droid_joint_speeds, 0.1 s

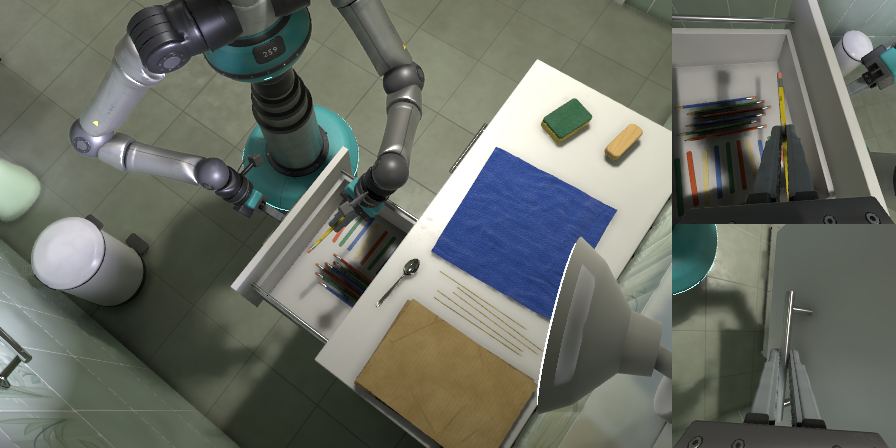R joints -10 56 -32 130 -149 49 -66, 298 -131 72, 44 39 -81, 74 36 57, 11. L joints 36 15 -35 93 63 -95 158, 397 -33 164, -9 -54 -83, -92 -28 28, 6. Torso joints 135. Camera 794 -117 1349, -32 7 -95, 45 89 -9

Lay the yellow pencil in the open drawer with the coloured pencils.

[0.00, 0.00, 0.00, 0.00, 0.00, 0.00, 0.00, 1.00, -0.30, -0.08, -0.15, -0.34, -0.25, 0.45, -0.34, 1.00, 0.000]
